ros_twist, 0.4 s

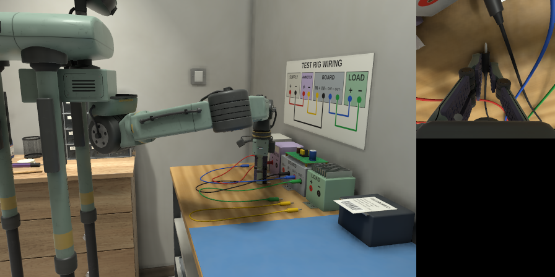R 697 103 839, 0 0 -100, -40 -91 0, 11. Base. Camera 343 -918 1194, 16 97 -19, 99 -16 0

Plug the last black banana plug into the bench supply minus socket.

twist: {linear: {x: 0.000, y: 0.009, z: 0.111}, angular: {x: 0.00, y: 0.00, z: 0.01}}
gripper: {position: 0.000}
cmd_vel: {linear: {x: 0.000, y: 0.000}, angular: {z: 0.000}}
